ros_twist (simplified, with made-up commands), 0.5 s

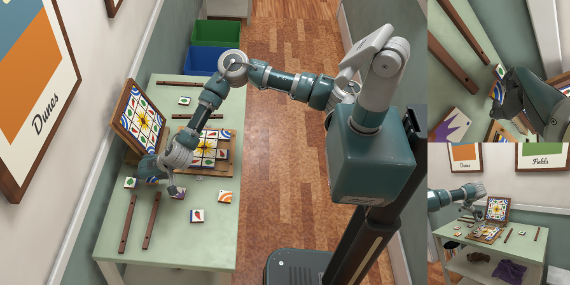R 649 -83 26, 5 -37 -93, 99 11 0, 24, tips 17 20 107, 16 74 107, 6 43 65, -9 41 58, -21 40 52. Base. Camera 357 698 1105, 7 -67 -74, -100 -9 0

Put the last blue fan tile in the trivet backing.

twist: {linear: {x: -0.208, y: 0.024, z: 0.050}, angular: {x: 0.01, y: 0.01, z: -0.08}}
gripper: {position: 0.010}
thumb: {thumb_x: 0.000, thumb_y: -0.006, thumb_z: 0.001}
index: {index_x: -0.001, index_y: 0.005, index_z: 0.003}
middle: {middle_x: 0.000, middle_y: 0.002, middle_z: -0.003}
ring: {ring_x: -0.001, ring_y: 0.006, ring_z: -0.005}
little: {little_x: -0.001, little_y: 0.002, little_z: -0.002}
cmd_vel: {linear: {x: 0.000, y: 0.000}, angular: {z: 0.000}}
